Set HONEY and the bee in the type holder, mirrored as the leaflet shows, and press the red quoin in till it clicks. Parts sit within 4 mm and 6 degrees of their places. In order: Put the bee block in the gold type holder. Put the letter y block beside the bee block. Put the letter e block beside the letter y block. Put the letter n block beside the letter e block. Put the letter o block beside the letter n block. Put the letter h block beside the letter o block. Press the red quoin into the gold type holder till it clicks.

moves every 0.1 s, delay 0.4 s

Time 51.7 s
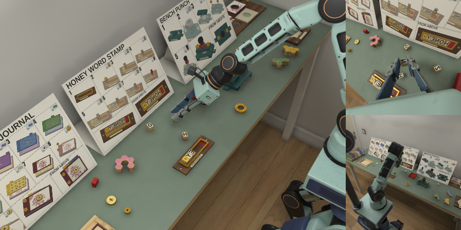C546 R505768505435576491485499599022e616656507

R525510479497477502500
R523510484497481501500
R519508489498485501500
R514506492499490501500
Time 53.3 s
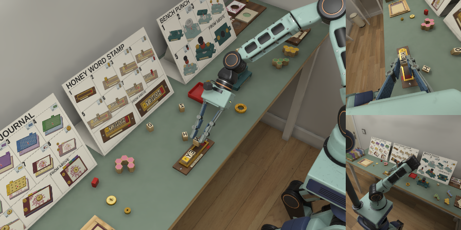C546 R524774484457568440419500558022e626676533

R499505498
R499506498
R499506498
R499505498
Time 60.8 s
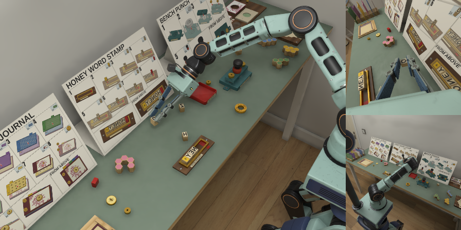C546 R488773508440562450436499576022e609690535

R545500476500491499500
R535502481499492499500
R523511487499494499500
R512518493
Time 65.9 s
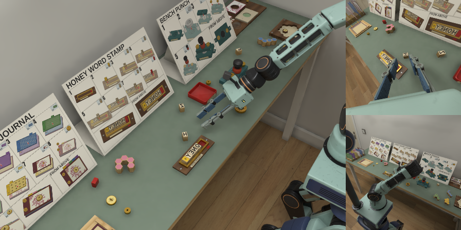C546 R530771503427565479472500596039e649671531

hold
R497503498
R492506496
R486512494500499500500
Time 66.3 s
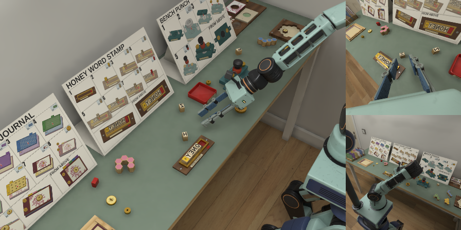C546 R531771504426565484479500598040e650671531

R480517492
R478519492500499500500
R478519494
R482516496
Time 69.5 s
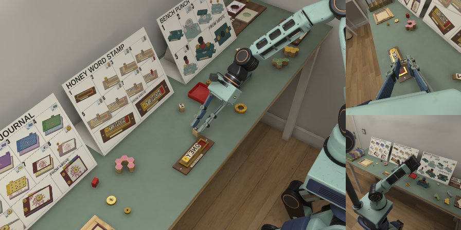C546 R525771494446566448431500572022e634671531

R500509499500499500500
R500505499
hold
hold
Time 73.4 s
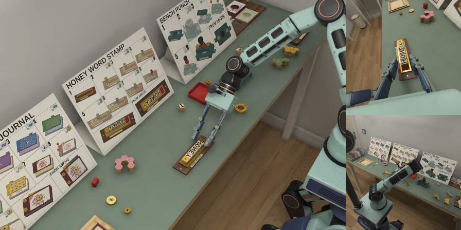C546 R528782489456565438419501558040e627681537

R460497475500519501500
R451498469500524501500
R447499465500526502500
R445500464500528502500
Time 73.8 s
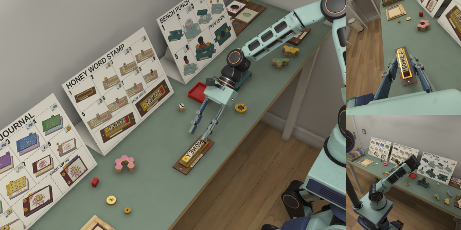C546 R523772486452565442424501565040e628674531

R443500464500529502500e443506471
R443499464500529502500e439506460
R444498464500529502500e437509450
R445499465500528502500
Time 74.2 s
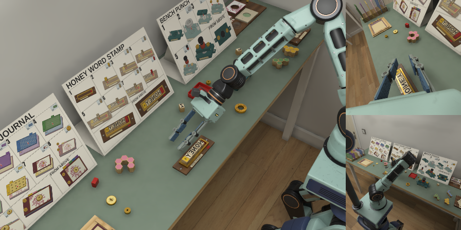C546 R503771474435564460448501585039e615673526

R451500468501525502500
R459500472501522501500
R466499477500518501500
R474500482501514501500
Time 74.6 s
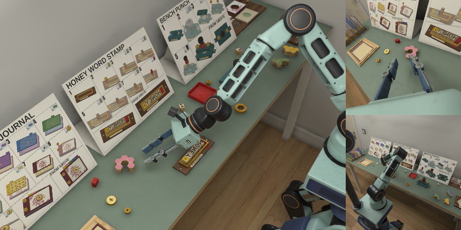C546 R479771458423563490488501599040e590675510

R484503490501509501500
R492506495500504501500
R497505499500502501500
hold
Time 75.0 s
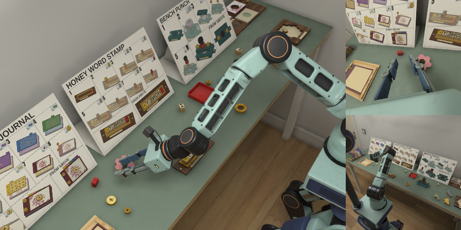C546 R461771446423562516520501598040e571684488

hold
hold
R496503500
R491507500500501500500
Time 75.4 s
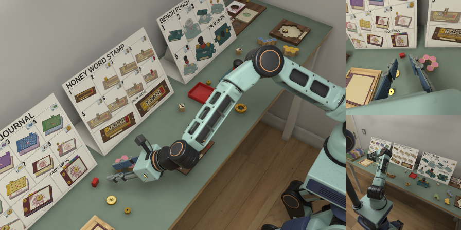C546 R456772443425562523529500596040e566689481

R484514500500502500500
R479519501500502500500
R477521503500502500500
R477520505
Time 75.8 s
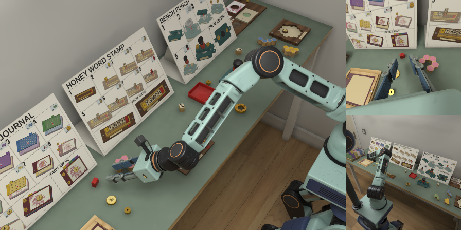C546 R456773443424561523529500596040e566690481

R480517505
R484513505
R490508504
R494504502
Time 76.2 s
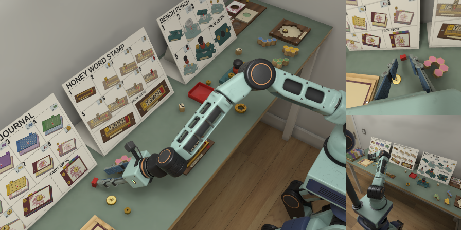C546 R447780443426562526533500595040e561699476

R497502501
hold
hold
hold
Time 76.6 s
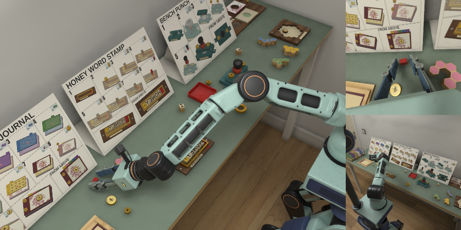C546 R440786445426562526533500594040e558707474

R501499500
R502498499500500500473
hold
hold
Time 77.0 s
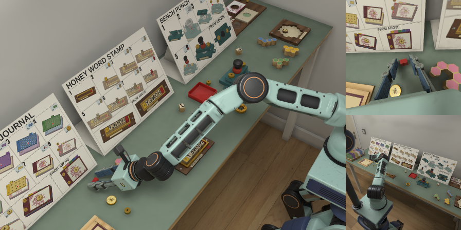C546 R439787446425561526533500595040e558708474

hold
hold
hold
R500499500
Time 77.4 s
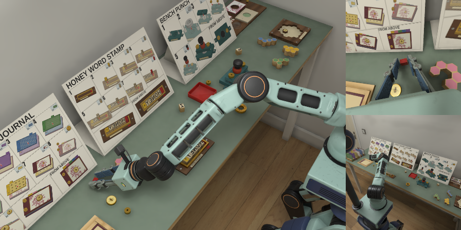C546 R440786445425561526533500595025e558707474

R500494500
R502486501
R507475504500498500500
R514467508500494500500
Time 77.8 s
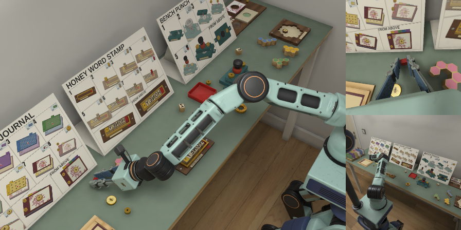C546 R440786445425561526533500595022e558707474

R526465515501489500500
R538471520502484499500e535456547
R548484526502481499500e543459553
R554495529502479499500e548466554
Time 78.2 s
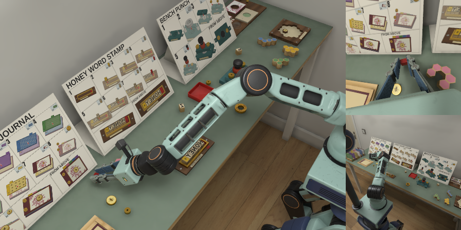C546 R442778446424561524530500595022e560702476

R557501529502477499500e551474553
R559503530502476499500e555481552
R559503529502476499500e557489548
R559503529503476499500e560495545
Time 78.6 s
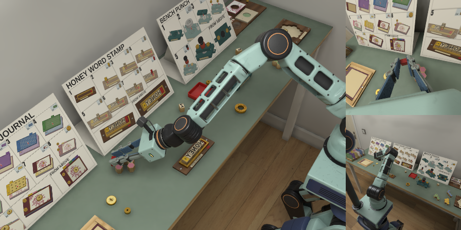C546 R459768456420560507507497600022e574684494

R558501529502477500500e561499539
R558501530502476500500
R559502530502476500500
R557501529501477501500
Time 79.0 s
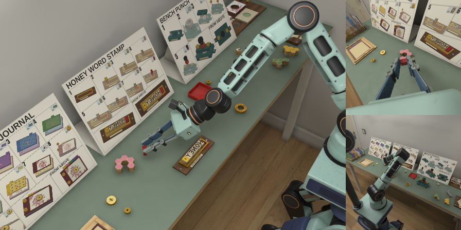C546 R484768469423561482472493596022e597675517

R553501527501478501500
R547501525501480500500
R539504520501483500500
R529508516501487500500
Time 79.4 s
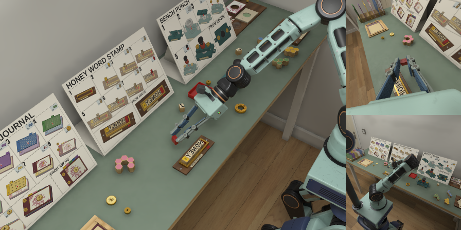C546 R510768482432561459442489581022e623675531

R519517510500492500500
R509522505500496500500
R503520502
R501512501
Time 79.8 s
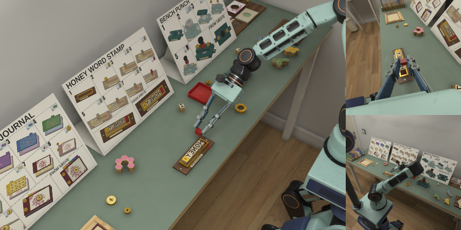C546 R528769492444561444423487562022e640677536

R500506500
hold
hold
hold
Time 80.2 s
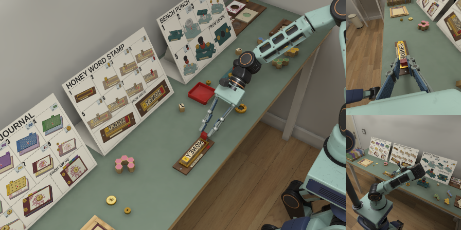C546 R532777494447561440419487558022e641683540

R500501500
R499503499
R498505498499500500500
R497505498
R498504499
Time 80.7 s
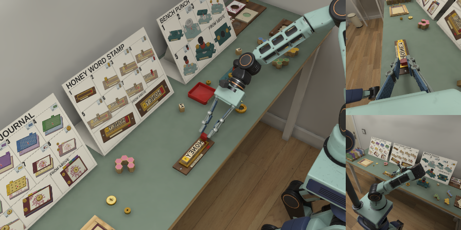C546 R532778494447561441419487558022e640684540

R499504499
R499503499
R499503499
R499503499
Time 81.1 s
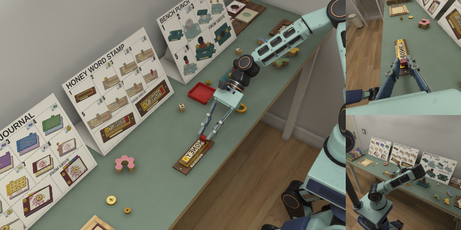C546 R531780493448560440419487558022e639686541

R499503499
R500500500
hold
hold
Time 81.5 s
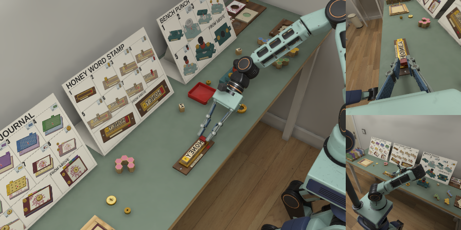C546 R531782493447560440419487558022e638687542

hold
hold
hold
R501500499
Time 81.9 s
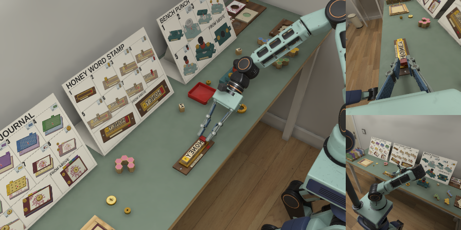C546 R531782493447561440420487558022e639687542

R502500498
R502500498499500499500
R501500499498500497500
R500501500497500495500
R499502501496500494500
R499503502495500494500
R499503503496500494500
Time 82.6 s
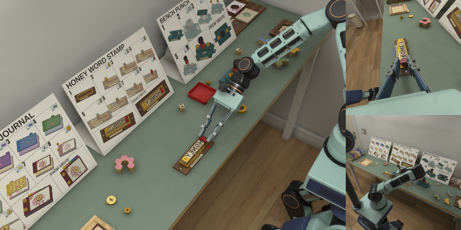C546 R531782492448560440420488558022e639686542

R499502502498500497500
hold
hold
hold
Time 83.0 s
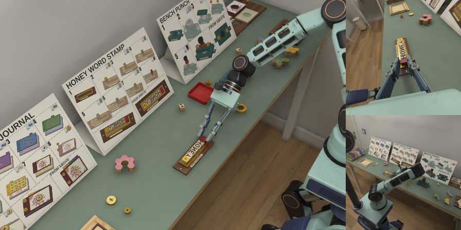C546 R531782493453561436419498558022e634686541

R500502501
R500504501
R500506501
R500507501
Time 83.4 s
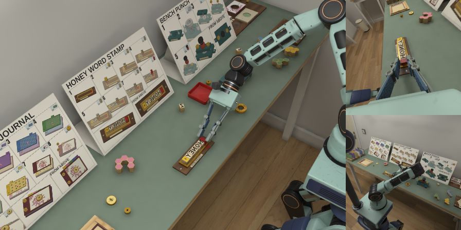C546 R531783493454561435419501558022e633686541

R500509501
R500511501
R500511501
R500501501500500499500
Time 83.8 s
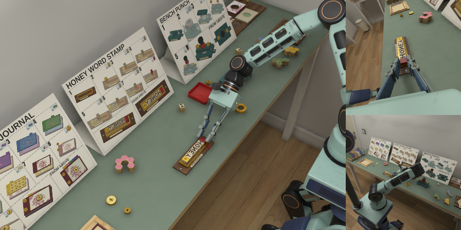C546 R531784493454560435419501558022e633687541

hold
hold
hold
hold
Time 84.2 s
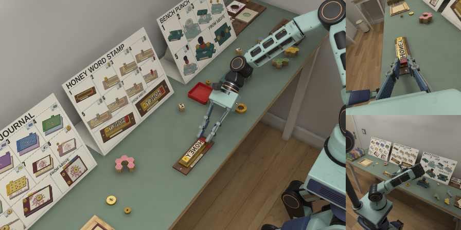C546 R531784493454560434419500558022e633688542

hold
R500500501501500499500
R500499501
hold
hold
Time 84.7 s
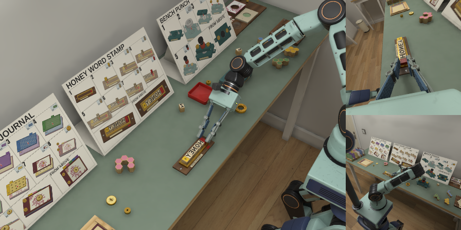C546 R530784493454560435419501558022e633688542

R500499501500500499517
hold
hold
hold
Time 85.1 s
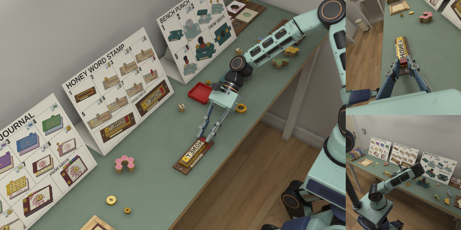C546 R530784493454561435419500558022e633687541

R501496501
R502489503
R505476506
R507462509
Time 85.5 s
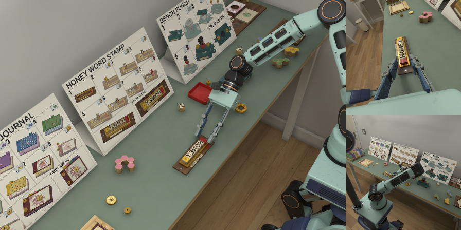C546 R530783494454561435419501558040e632687541

R508456510
R507458510e517477485
R506466508
R504478506499500500500
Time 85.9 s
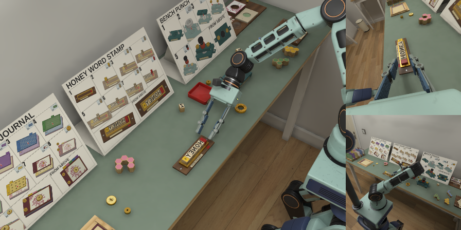C546 R532778495455561435419501558040e635683539

R502488502
R500496501
hold
hold
